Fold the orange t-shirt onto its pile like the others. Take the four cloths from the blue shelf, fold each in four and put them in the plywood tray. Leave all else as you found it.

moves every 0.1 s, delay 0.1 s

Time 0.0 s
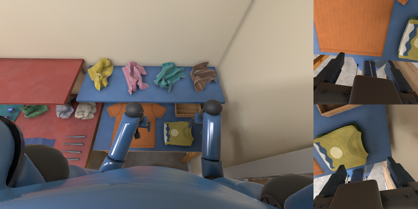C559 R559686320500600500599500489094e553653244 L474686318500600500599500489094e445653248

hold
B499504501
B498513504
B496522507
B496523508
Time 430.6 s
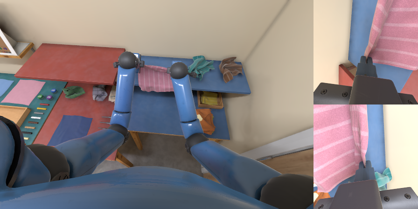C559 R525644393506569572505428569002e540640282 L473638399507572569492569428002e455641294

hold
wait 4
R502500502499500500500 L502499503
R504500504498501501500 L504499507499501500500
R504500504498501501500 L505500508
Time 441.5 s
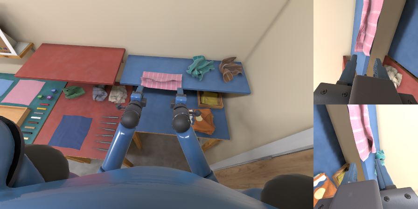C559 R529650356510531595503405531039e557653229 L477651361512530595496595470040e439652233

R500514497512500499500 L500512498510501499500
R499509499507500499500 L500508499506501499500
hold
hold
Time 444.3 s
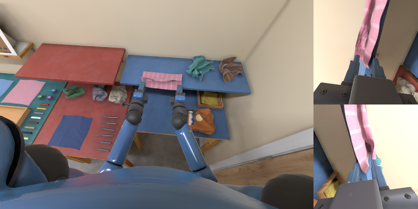C559 R531655370511514598502401514026e553653237 L478655376514510598498599490029e443653243

L500499500
hold
hold
R501500500500500500494 L500500500500500499493
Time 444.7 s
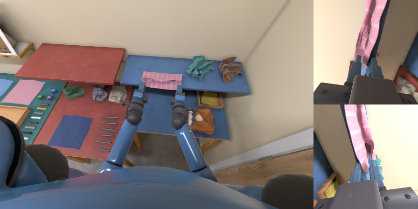C559 R531655370511514598502401514019e553653237 L478655376514510598498599490022e443653243

L500499500
hold
hold
R499500500500500500494 L500500499500500500494
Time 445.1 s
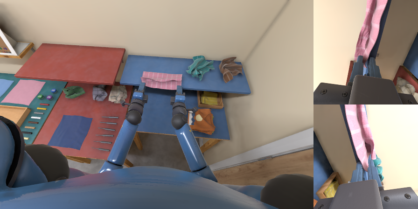C559 R531655370511514598502401514013e553653237 L478655376514510598499599490015e443653243

R499499499 L500499499
R500499499 L500499500500500500497
hold
L500500500500500500507
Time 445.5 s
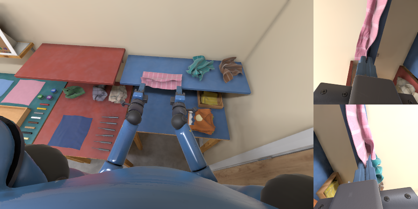C559 R531655370511514598502401514005e553653237 L478655376514510598499599490002e443653243

hold
hold
hold
R500500500500500500495 L500499499500500500495
L500499499500500500492
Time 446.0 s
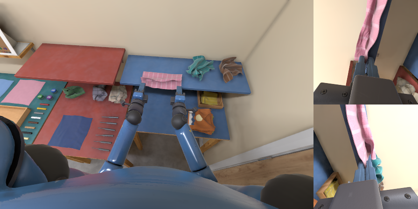C559 R531655370511514598502401514005e553653237 L478655376514510598499599490008e443653242

R500499500
hold
hold
hold
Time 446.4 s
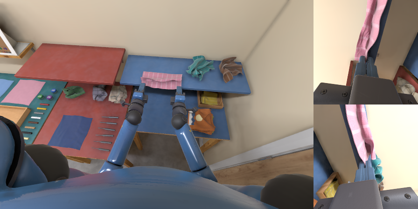C559 R531655370511514598502401514002e553653237 L478655376514510598499599490002e443653242

hold
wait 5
R499494499499499500500 L500494500498500501500
R499488499497499500500 L499488499496499501500
R499486498496499500500 L499486498495500501500
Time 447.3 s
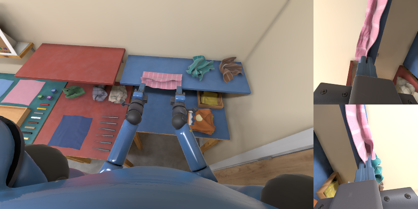C559 R531653370510515598502401515002e553653237 L478653376514513598498599488002e444653243

R499486498496499500500 L499485498495500501500
R499485498497499500500 L499484498495500501500
R498484498497499500500 L499484497494500501500
R498482497495500501500 L498483496494500501500
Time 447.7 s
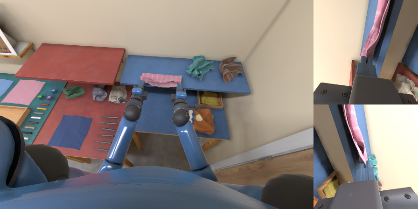C559 R530647369508521597502402521002e552653239 L478646375514521597497598480002e444653245

R498481496494500501500 L497482495494500501500
R497480494494500500500 L497480494494500501500
R496479493494500500500 L497478494494500501500
R495478493494500501500 L496479493494500501500
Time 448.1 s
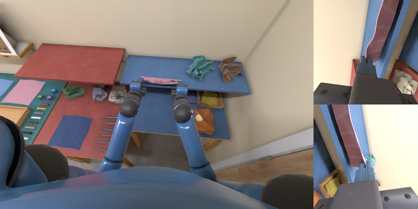C559 R529639367508528596502404528002e551653241 L476639373513529595495596472002e445653247

R495480492493500501500 L495480492494500501500
R496484492493500500500 L496483492494500501500
R496487492494500500500 L496487492493500501500
R496490492494500501500 L496490492493500500500
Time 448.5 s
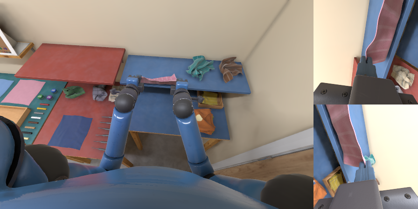C559 R527631363508538592503407538002e549652247 L475631369513537592494593463002e447653252

R496493492494500501500 L496493492494499501500
R497493492494501501500 L496494492494499501500
R497494491493501500500 L496494491494500501500
R496495491493500500500 L496495491494500501500
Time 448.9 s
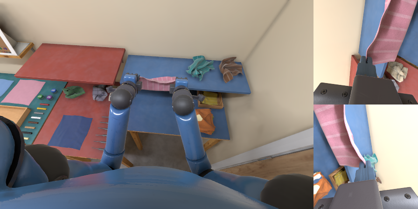C559 R526627360508546589504411546002e546652252 L473627365512546588493589454002e448653257

R496496490494500501500 L496496490493500501500
R496497490494500501500 L496497490493500501500
R496499490494500500500 L497498490494500501500
R498499493496500500500
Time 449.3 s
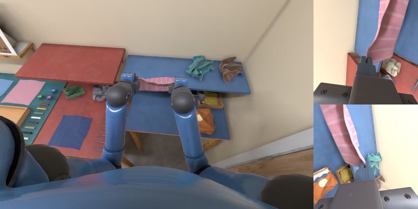C559 R524625355507554584505416554002e544651256 L471625361511555583492584446002e449652261

L500500498
R500500500 L500500499
hold
hold
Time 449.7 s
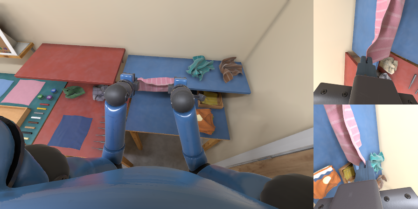C559 R523625354507557582505418557002e543650257 L471625360511557581491582444002e449652262

hold
L500500501
hold
hold
hold
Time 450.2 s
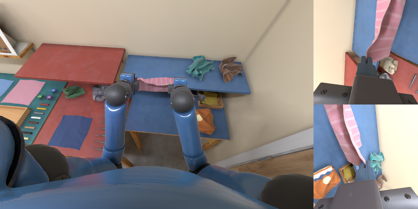C559 R523625354507557582505418557002e543650257 L471625360511557581491582444002e449652262

R500507499 L499507498499500500500
R500514497499500500500 L499514496
R500516495 L500516495499500499500
R500516495498500500500 L500516495499500499500
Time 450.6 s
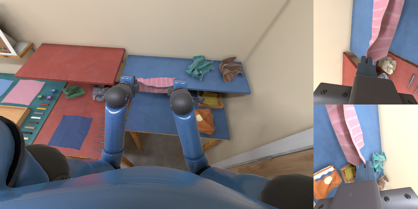C559 R523630353507558581505418558002e545651253 L470630358511558581492581442002e448653257

R500516495 L499517495498500500500
R500517496 L499517496
R499517497499500501500 L499516496499500500500
R499515496498500501500 L499515496499500500500
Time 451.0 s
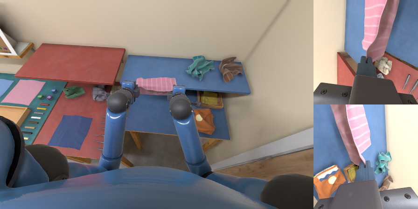C559 R523638351507559580506420559002e547652248 L470638357511560579492580441002e446653250

R500509497 L500509497
hold
hold
hold
hold
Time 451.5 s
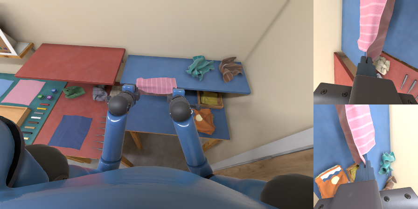C559 R523640350507560580506420560002e548653247 L470640356511560579492580440002e445653248

R499505494499500500500 L499505494498500500500
R499510487498500500500 L499510488
R499512485497500500500 L499512485498500501500
R498511485497500500500 L498512484497500501500
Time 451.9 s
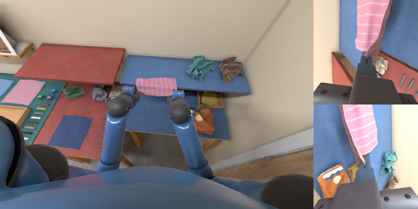C559 R523643348507561579506421561002e549653243 L470643353511562578492579439002e445653245

R498512485497500500500 L498512485497500500500
R499512486497500500500 L499512486497500500500
R499512486497500500500 L499512487497500501500
R499512486497500500500 L498513487497500501500
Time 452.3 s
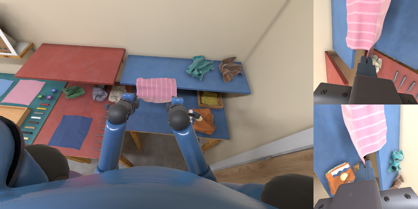C559 R522649341507565576506424565002e553653237 L469649346511565575491576435002e442652237

R498513486497500500500 L498512486497500500500
R498511487497500500500 L499511486497500500500
R499507492 L499507491
hold
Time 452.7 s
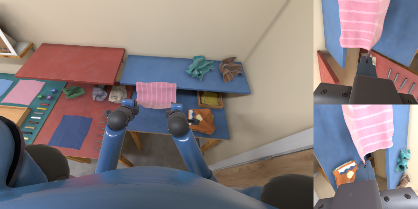C559 R521654335507568573506427568002e555653234 L468654341510568572491573432002e440651231

R500500500
hold
hold
hold
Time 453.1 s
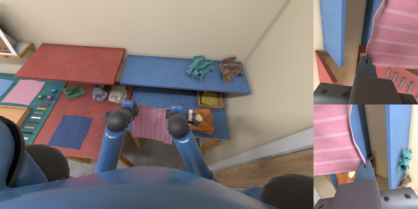C559 R521654334507568573506427568002e555653233 L468654340510568572491573432002e440651231

hold
hold
hold
hold
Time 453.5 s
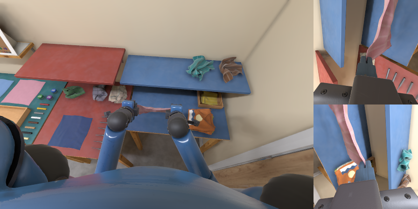C559 R521654335507568573506427568002e555653234 L468654340510568572491573432002e440651231

hold
hold
hold
hold
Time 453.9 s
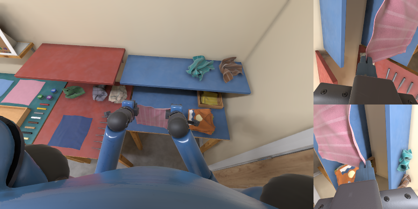C559 R521654335507568573506427568002e555653233 L468654340510568572491573432002e440651231

hold
hold
hold
hold
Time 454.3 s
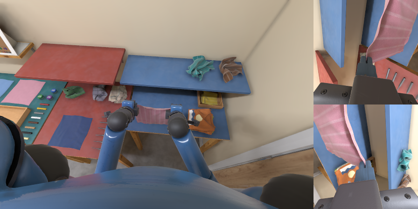C559 R521654335507568573506427568002e555653233 L468654340510568572491573432002e440651231

hold
R500490505501500500500 L501489505501500500500
R501479511502500500500 L502479511502501500500
R502476514502500500500 L502477515502500500500
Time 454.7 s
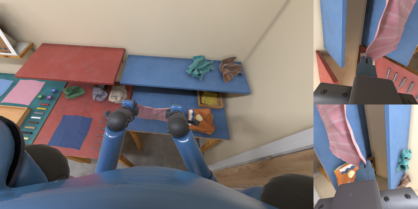C559 R521652336507568573506426567002e554653235 L468652341510568573491574433002e440651233

R502479516502500500500 L502479516502500500500
R502481517502500500500 L502480516502500500500
R502481517502500500500 L502481517502500500500
R502482517503500500500 L502483518502500500500
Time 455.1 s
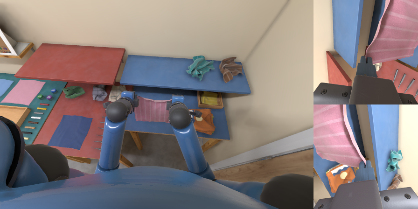C559 R522641343507565576506424565002e548653245 L469641349511565575490576436002e445653246

R502485518503500500500 L502485518502500499500
R502487519502500500500 L502486519502500499500
R502488520502500500500 L502488520503500500500
R502490522 L502490522
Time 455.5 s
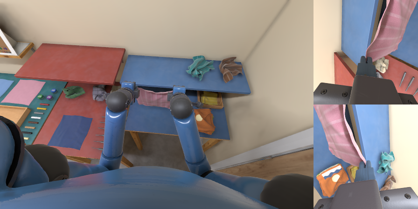C559 R523635352507562578506422562002e545651253 L470635357511562577491578438002e448653257

R502491524 L502491524
R503492526 L503492526
R503493526 L503493527
R503495526 L503495526
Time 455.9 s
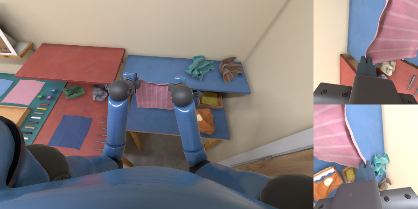C559 R524631363507562578505421561002e542649263 L472631368511562578491579439002e451651269

R503496526 L503496525
R502498524 L503498524
R502499522 L502499522
R502499521 L502499521499500500500
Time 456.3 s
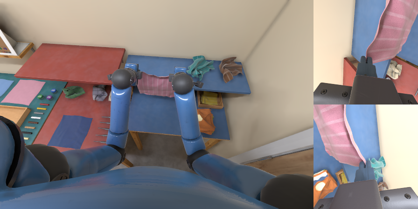C559 R525630373507562578506421561002e541646270 L473630378511562578491579439002e452649276

R502499521499500500500 L502499521
R502500521 L502500521
R503500521 L502500521
R502500521 L502499521500500500500
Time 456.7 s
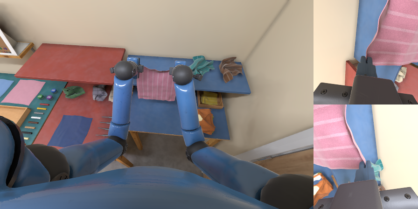C559 R527630384507562578506422562002e541642278 L474630389511563577491578438002e454645286

R502500520 L503499520
R502500519499500500500 L503500519499500500500
R502499519 L502500519
R502499519 L501500519
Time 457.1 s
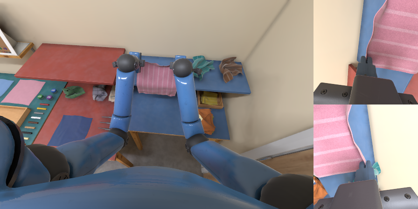C559 R527630393507563577506422563002e540638285 L475630399511564576491577437002e455641293

R502500518 L501500518
R502500517499500500500 L502499517
R502500516 L502500517499500500500
R502500516 L502500516
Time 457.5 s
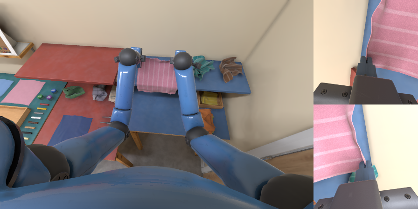C559 R528630400507564577506423564002e540636289 L476630406511564576491577437002e456639297

R501500515 L502500514
R501500509 L501500508
R500499502
hold
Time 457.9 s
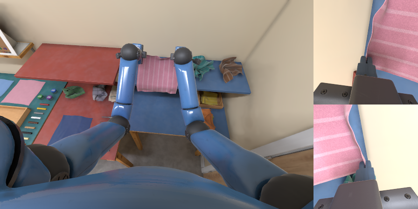C559 R529631406507564576506423564002e540632293 L476631412511564576491577436002e456636301

L500499499
hold
hold
hold
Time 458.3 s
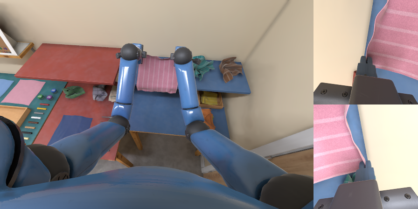C559 R529630406507564577506423564002e540632294 L476631412511564576491577437002e456636302

hold
hold
hold
hold
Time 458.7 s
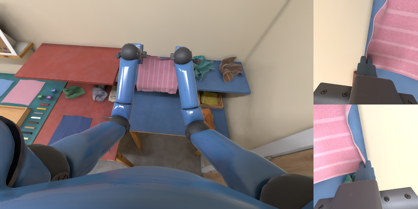C559 R529631406507564577506423564002e540632293 L476631412511564576491577437002e456636301

hold
hold
hold
hold
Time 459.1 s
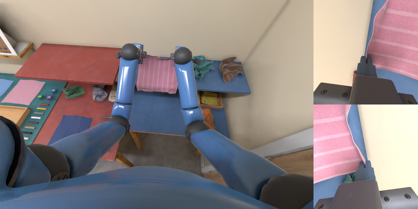C559 R529631406507564577506423564002e540632293 L476631412511564576491577437002e456636301

hold
hold
hold
hold
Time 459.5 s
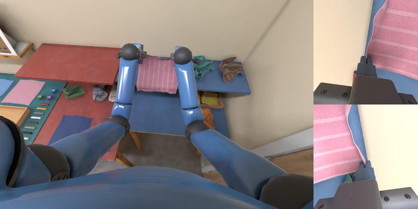C559 R529631406507564577506423564002e540632293 L476631412511564576491577437002e456636301

hold
hold
hold
hold
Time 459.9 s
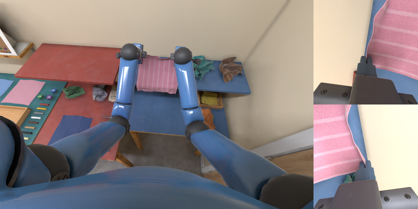C559 R529631406507564577506423564002e540632293 L476631412511564576491577437002e456636301

hold
hold
hold
hold
